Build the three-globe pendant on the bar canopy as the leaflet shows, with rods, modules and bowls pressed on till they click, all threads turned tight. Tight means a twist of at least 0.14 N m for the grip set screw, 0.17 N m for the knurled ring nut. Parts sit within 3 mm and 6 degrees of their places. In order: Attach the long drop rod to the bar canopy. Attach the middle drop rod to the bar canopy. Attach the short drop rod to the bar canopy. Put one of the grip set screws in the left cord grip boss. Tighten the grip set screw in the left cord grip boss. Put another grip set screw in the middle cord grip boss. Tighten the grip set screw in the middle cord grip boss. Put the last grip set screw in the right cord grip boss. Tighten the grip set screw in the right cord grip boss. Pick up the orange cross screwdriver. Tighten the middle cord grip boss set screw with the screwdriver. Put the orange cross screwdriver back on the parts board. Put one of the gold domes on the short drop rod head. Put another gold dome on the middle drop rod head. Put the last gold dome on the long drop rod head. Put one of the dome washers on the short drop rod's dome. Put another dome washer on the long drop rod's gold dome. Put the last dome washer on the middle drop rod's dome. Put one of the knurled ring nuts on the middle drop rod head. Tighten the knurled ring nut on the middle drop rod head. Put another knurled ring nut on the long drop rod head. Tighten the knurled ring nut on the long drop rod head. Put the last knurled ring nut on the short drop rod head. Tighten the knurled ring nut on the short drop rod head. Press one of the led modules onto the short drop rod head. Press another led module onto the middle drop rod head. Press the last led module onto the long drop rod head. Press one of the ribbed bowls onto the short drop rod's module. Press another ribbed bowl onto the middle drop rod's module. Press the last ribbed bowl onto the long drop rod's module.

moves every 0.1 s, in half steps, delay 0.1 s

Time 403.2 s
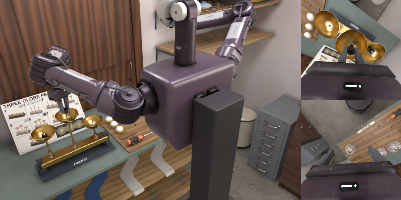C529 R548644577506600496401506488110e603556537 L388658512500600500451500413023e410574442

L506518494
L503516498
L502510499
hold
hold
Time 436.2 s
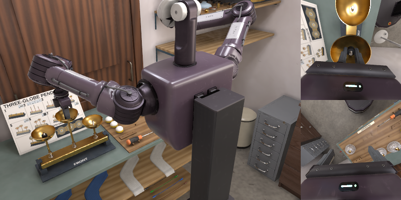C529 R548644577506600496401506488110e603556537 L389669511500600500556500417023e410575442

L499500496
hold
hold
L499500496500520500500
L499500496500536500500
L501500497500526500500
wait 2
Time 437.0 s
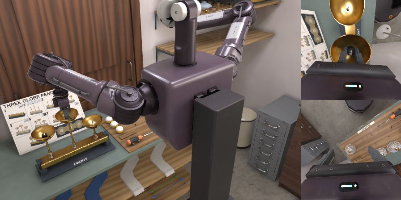C529 R548644577506600496401506488110e603556537 L389669511500600500542500409023e411574442

L501500497500504500511
hold
hold
hold
hold
hold
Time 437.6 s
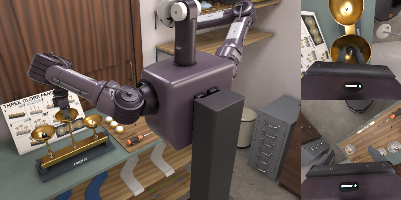C529 R548644577506600496401506488110e603556537 L389669511500600500541500409034e411574443

hold
L503498498
hold
hold
hold
L501478497
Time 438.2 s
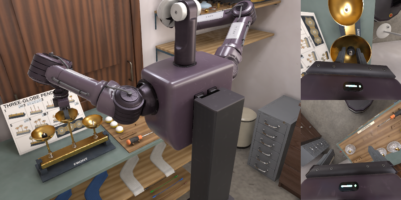C529 R548644577506600496401506488110e603556537 L389669511500600500540500408033e411574443

L499456496500500500507
L503432493
L512424485500496500500
L533446459500488500500
L553478432500482500500
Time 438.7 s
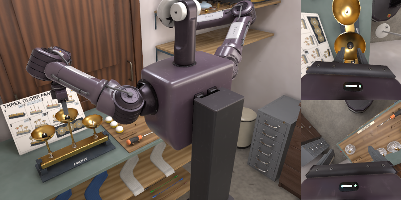C529 R548644578506600496401506488110e603556537 L391654509500600500542500409040e411567435

L561510422500480500500
L561532422500480500500
L559544426499480498500
L557552430499482498500
L554558433500482500500
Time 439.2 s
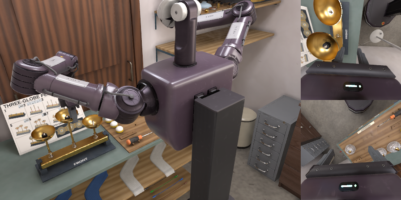C529 R548644577506600496401506488110e603556537 L406659490500600500557501418040e408572418

L554564436500482500500
L548570442499486498500
L540574452502488499500
L529566467502492499500
L514550481500496500500e495530503
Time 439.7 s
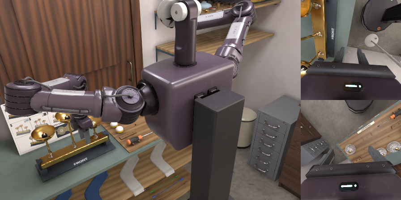C529 R548644577506600496401506488110e603556537 L420680473500600501569500428040e405585406

L505526492e496522505
hold
L502498499
hold
hold
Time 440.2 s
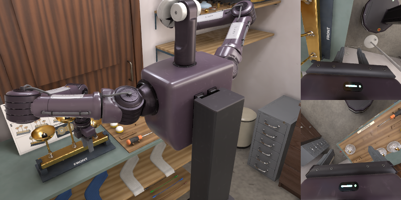C529 R548644577506600496401506488110e603556537 L421685472500600501570500429040e405588406

hold
hold
hold
L502498499
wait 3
B501498498
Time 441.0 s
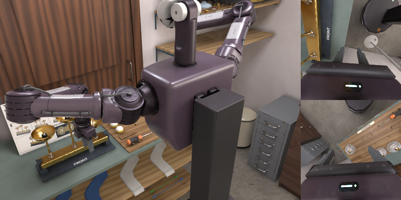C529 R548644577506600496401506488110e603556537 L421685472500600501570500429040e405587406

B504493493
B509486486
B514478479
B518471472
B521465466
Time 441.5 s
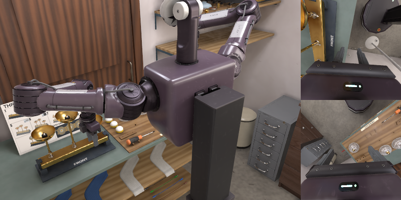C529 R561644586507600496400506495110e613556542 L428685489500600501565500424040e408587425

B524459460
B527453455
B530449451
B531446447
B532444445
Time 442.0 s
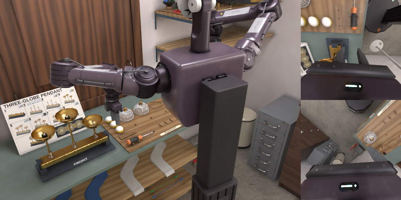C529 R596644604506600495401506510110e637556552 L450685530500600501553501415040e417587463

B533442444
B534441443
B534441443
B533443444
B531445447
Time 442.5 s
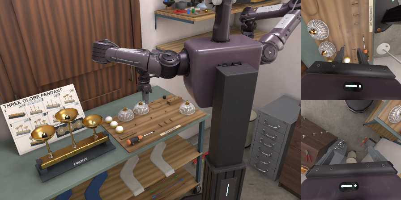C529 R655644621504600494406506534110e685556560 L494685584500600500531500405040e450587531

B529448450
B527453454
B525458458
B522464464
B519470471
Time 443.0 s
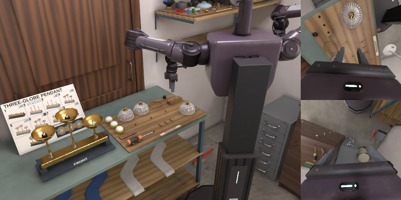C529 R695644623503600493413506549110e713556558 L531685612500600500515500401040e475587564

B514477478
B510484484
B505491491
hold
hold
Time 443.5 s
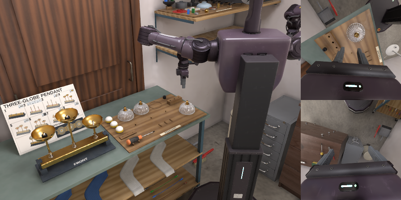C529 R712644622502600493416506554110e727556556 L547685622500600500509500400040e491588581

hold
hold
hold
hold
hold
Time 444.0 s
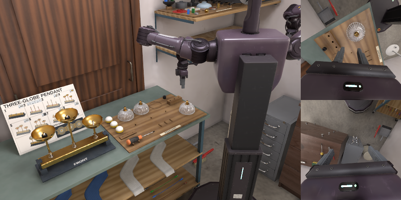C529 R711644622503600493416506554110e727556556 L546685622500600500509500400040e491587581

hold
hold
hold
L490512514500496500500
L479524533500492500500e507518514
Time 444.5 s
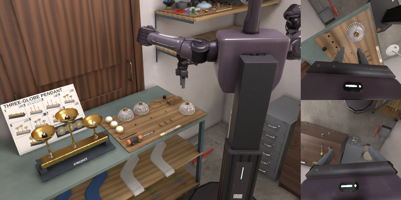C529 R711644622503600493416506554110e727556556 L545686623500600501510500401040e491588582

L469536551500488500500e508524519
L459546562500484500500e511528524
L457550566500484500500
L457550566500484500500
L458548568503482501500
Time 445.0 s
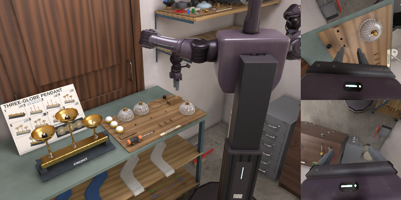C529 R711644622503600493416506554110e727556556 L536697639500600500522499403040e494593587

L458550568503482501500
L458550568500484500500
L457548566500484500500
L462542558503484501500
L470534549503488501500
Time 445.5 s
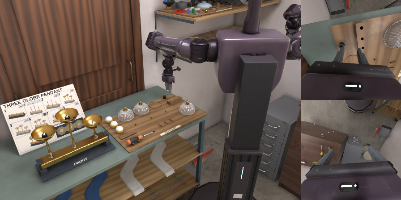C529 R711644622503600493416506554110e727556556 L524712658500600499538499408040e503600598

L479524533500492500500
L487514520500494500500
hold
hold
L498498497
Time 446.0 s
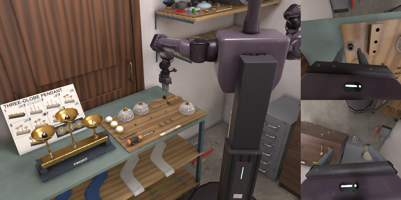C529 R711644622503600493416506554110e727556556 L520717665501600499544499410040e509605604

hold
hold
hold
L495516496501500502500
L491532494
L490538492
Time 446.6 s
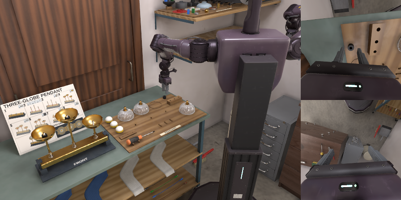C529 R711644622503600493416506554110e727556556 L519720665500600500544500410040e510607604

L492538495
L498530497
L501520497
L501510497
hold
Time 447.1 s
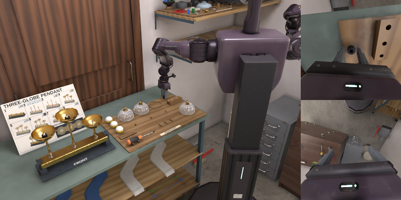C529 R711644622503600493416506554110e727556556 L517728664500600500544500410040e512611605

hold
L501498497500500500460
hold
hold
hold
hold
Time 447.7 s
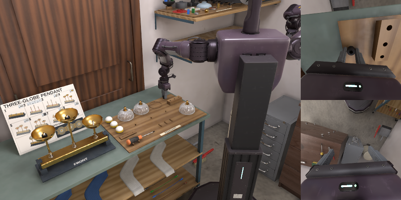C529 R711644622503600493416506554110e727556556 L518728664500600500544500410024e512612605

hold
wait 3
L499476498502498499500
L499454498502492499500
L501434497500470500500
L499422496498446501500
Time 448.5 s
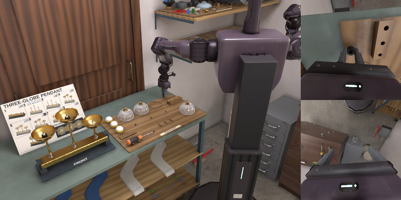C529 R711644622503600493416506554110e727556556 L517723665500600501546501411024e510608604

L498422497500430500500
L498430497500420500500
L498438497500416500500
L497442499500416500500e493484497
L499446498500416500500
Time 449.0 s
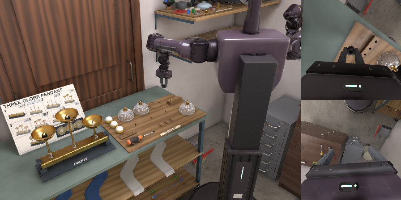C529 R711644622503600493416506554110e727556556 L517702664500600501595501467024e502601597

L499446498500416500500
L498450497499416498500
L498450497500414500500e500478500
L498452497500416500500e504466502
L499452498500416500500e504466502
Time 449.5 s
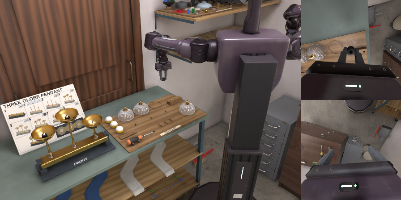C529 R711644622503600493416506554110e727556556 L516689664500600501592500540024e500597595

L498454497500414500500e509466506
L498456497500418500500e508470505
L499464498500430500500e504486502
L499472498500444500500e505488504
L498484497500468500500e510484508
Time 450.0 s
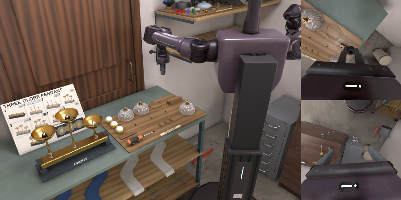C529 R711644622503600493416506554110e727555556 L516677665500600501533500594024e500589594

Le506496506
hold
hold
L501500497500500500500
hold
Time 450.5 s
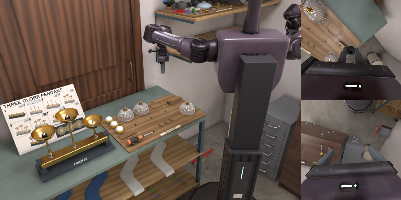C529 R711644622503600493416506554110e727556556 L515676664500600500525500597024e500588594

B499501503
B497505511
B493510523
B489515535
B486520546
B483524556
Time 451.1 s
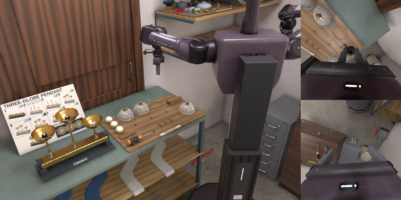C529 R698645627503600493412506547110e717556564 L500675653499600500516500599024e486588577

B480526563
B478528569
B477530573
B476531575
B476530574
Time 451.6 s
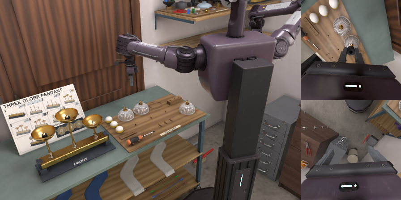C529 R657644634505600494403506525110e693556576 L458676613499600500493500600024e465588541

B477529572
B478528568
B481526561
B484522553
B487518544
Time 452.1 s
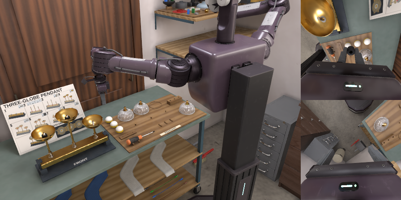C529 R605644628506600496400506496110e655556584 L421676551500600500465499594024e449588481

B490513532
B494509520
B497504509
hold
hold
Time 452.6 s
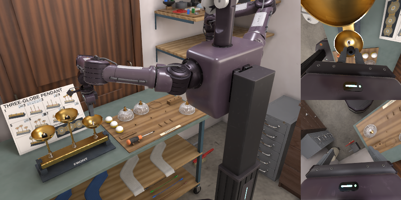C529 R591644624507600497401506488110e646556584 L414676531500600500457499590024e448588468

hold
hold
hold
L499500496500472500500
L501500497500442500500
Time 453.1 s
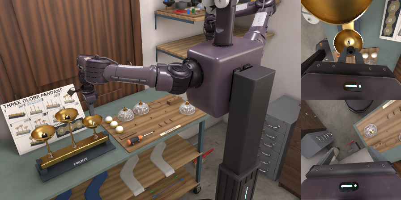C529 R591644625506600496401506488110e646556584 L414676532499600500457500590024e448588468

L501500497500424500500e501496509
L499500496500414500500
L498498497501412502500
L498502494500412500500e501496509
L498502494502410499500
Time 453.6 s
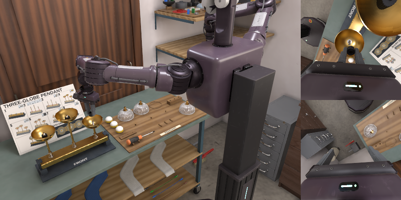C529 R591644625506600496401506488110e646556584 L414676531499600500408499539024e447589467

L498498497502410499500
L499502496500410500500e499506510
L498502497500412500500e500498512
L498500497500412500500
L499500496500410500500
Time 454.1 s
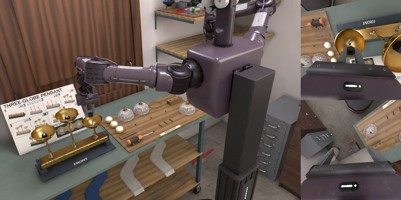C529 R591644625507600496401506488110e646556584 L412677530500600500411500455024e447589468

L499500496500412500500e501496509
L499500496502420499500
L501500497500440500500
L499504496500460500500
L501502497501482502500
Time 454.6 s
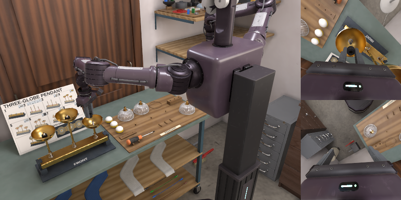C529 R591644625506600496401506488110e646556584 L412678530500600500466500406024e447590467

hold
L503498498500500500500
hold
hold
L502498499
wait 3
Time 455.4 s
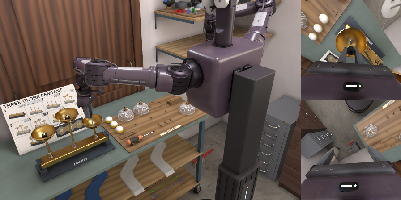C529 R591644625507600496401506488110e646556584 L412678530500600500474500403024e447591467

hold
hold
L503498498
hold
L503498498
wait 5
L511510495500498500500
L518522495e500500507
L514524496e500502507
L509518499500500500500
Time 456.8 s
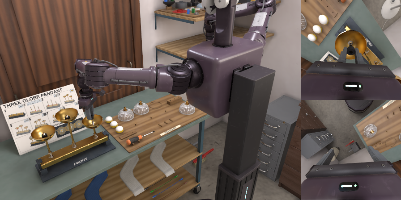C529 R591644625507600496401506488110e646556584 L413681529500600500475500403024e447591466

L505516497
L503514498
hold
L502500499
hold
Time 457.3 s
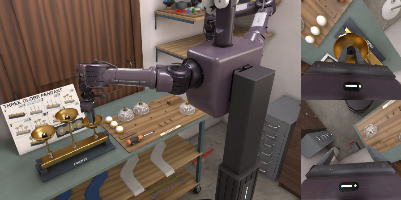C529 R591644625507600496401506488110e646556584 L414685529500600500475500403024e447592467

hold
L502510499
L502522499
L503524498
L502516499500506500500
L502508499500536500500
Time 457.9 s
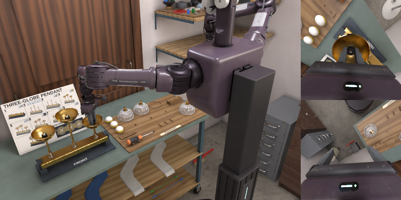C529 R591644625506600496401506488110e646556584 L414690529500600500474500403024e447594468

L503502498500572500500
L502502496500596500500e502486518
L501502497500606500500
L502502499498610501500
L501502497498612501500e500502507
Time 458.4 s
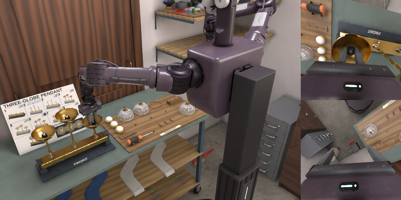C529 R591644625506600496401506488110e646556584 L414690529500600500419500441024e447591469

L501502497500614500500
L501502497500612500500
L501502497500612500500e500504507
L501502497501612502500
L501502497501612502500e500504500
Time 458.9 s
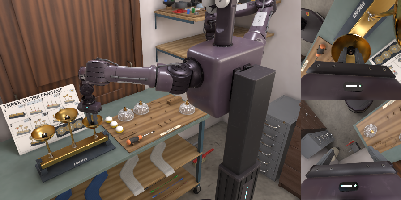C529 R591644625506600496401506488110e646556584 L414690529500600500410500543024e447591469

L502502499500612500500
L502502499500610500500e499504503
L502502499501612502500
L502502499501612502500e500504507
L502502499500612500500
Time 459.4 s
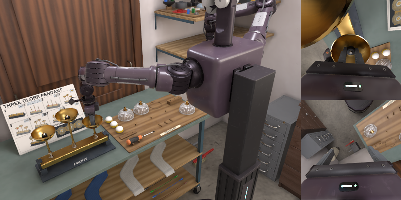C529 R591644625506600497401506488110e646556584 L414690529500600500495500600024e447591469

L502502499502612499500e499506503
L502502499502612499500
L502502499500612500500e499506503
L502502499500612500500
L502502499502612499500e500504507
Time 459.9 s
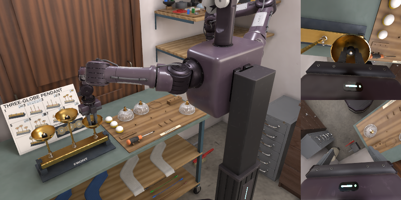C529 R591644625506600496401506488110e646556584 L414690529500600500585500552024e447591469

L502502499502612499500
L502502499500612500500e500504507
L502502499500610500500
L502502499502600499500
L503502498500584500510
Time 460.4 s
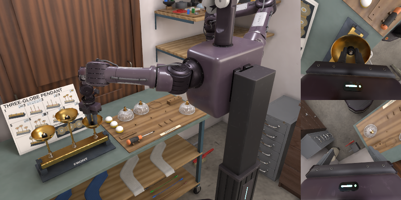C529 R591644625506600496401506488110e646556584 L414690529500600500582500443024e447591469

L503502498500550500500
hold
hold
hold
hold
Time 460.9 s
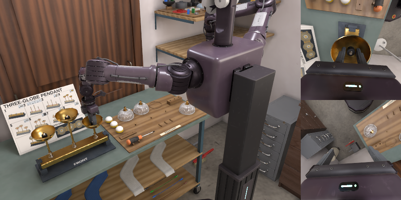C529 R591644625507600496401506488110e646556584 L414691529500600500561500421034e447590469

L502496499500494500500
L502496499500464500500
L502498499500432500500
L501498497500410500500
L501498497500398500500
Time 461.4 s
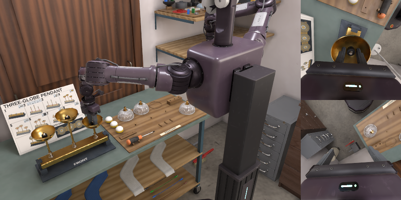C529 R591644625506600496401506488110e646556584 L414690530501600500585500448034e447592469

L502498499500394500500
L503498498500394500500
L503498498500394500500
L502498496500394500500
L502498499500394500500
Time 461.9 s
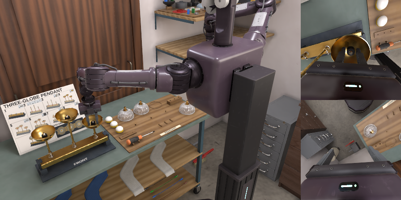C529 R591644625506600496401506488110e646556584 L414690529501600501593499536034e447596467

L502498499500392500500e501510504
L502498499500392500500
L502498499500394500500
L503498498498394501500e499502510
L501498497498394501500e499496513
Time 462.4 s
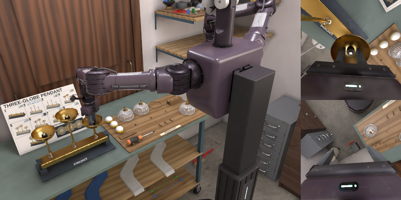C529 R591644625506600497401506488110e646556584 L414690529500600501506499600034e447599466

L502498499500394500500
L503500498500392500500e501498509
L502498499500392500500
Re492498503 L502496499501394502500e499498510
L503500498500394500500
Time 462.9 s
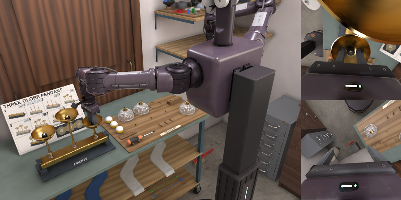C529 R591644625507600496401506488110e646555584 L414690529500600500424500565034e447599466

L502498499500394500500e500500512
Re492494503 L502500496500394500500e500494512
L502498499500394500500
Re491500501 L503498498500394500500e500500512
L503498498500392500500
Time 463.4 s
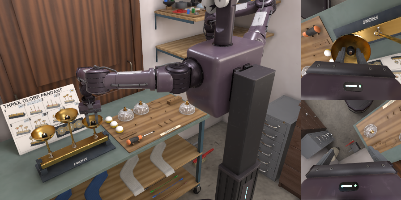C529 R591644625507600496401506488110e646555584 L414690529500600500405500468034e447598467

L503496501500392500500e502498511
L503498498500396500500e498498508
L502498499500406500500
L502500496500420500500
L502500499500454500500
